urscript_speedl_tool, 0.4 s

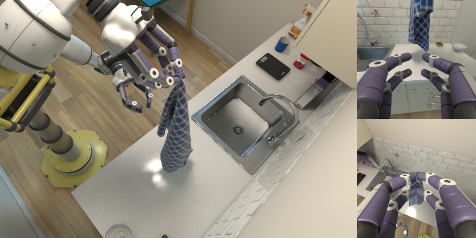R 21 546 429, 69 64 -34, -45 0 -89, 0, tips 29 -12 235, 29 12 236, -29 9 235, -29 -9 235. L -104 1074 648, 61 21 -77, -79 0 -62, 31, tips 29 29 234, 29 -28 234, -29 -28 234, -29 28 234. Camera 2160, 7 88 47, 100 -8 0

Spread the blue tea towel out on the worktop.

speedl(in_tool([0.000, 0.000, 0.000, 0.00, 0.00, 0.00]), a=5) # right
rq_move(255) # right
set_thumb([0.000, 0.000, 0.000]) # right
set_index([0.000, 0.000, 0.000]) # right
set_middle([0.000, 0.000, 0.000]) # right
set_ring([0.000, 0.000, 0.000]) # right
speedl(in_tool([0.029, -0.017, 0.117, -0.05, 0.00, 0.01]), a=5) # left
rq_move(215) # left
set_thumb([0.000, 0.011, 0.005]) # left
set_index([0.000, -0.019, 0.007]) # left
set_middle([0.000, -0.017, 0.006]) # left
set_ring([0.000, 0.020, 0.007]) # left
